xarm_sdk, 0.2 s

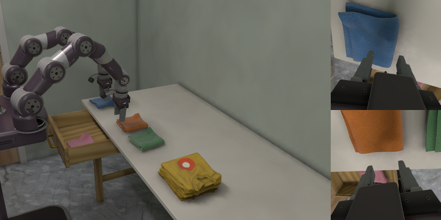R 502 -61 870, -1 18 -98, 2 -98 -18, 54. L 533 261 849, 0 10 -99, 8 -99 -10, 52. Base. Camera -76 -1563 1648, 45 79 -42, 88 -48 3
right.set_servo_cartesian([501.8, -61.1, 869.7, -169.6, 0.4, 1.5])
right.set_gripper_position(489)
left.set_servo_cartesian([533.2, 261.1, 849.5, -174.0, -0.5, 4.6])
left.set_gripper_position(470)
base.move(0.0, 0.0, 0.0)

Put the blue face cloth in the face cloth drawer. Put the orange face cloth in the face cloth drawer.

right.set_servo_cartesian([535.8, -71.6, 863.8, -170.4, -0.3, 1.5])
left.set_servo_cartesian([538.3, 260.3, 844.4, -173.1, -0.5, 5.1])
left.set_gripper_position(497)
base.move(0.2, 0.0, 0.0)
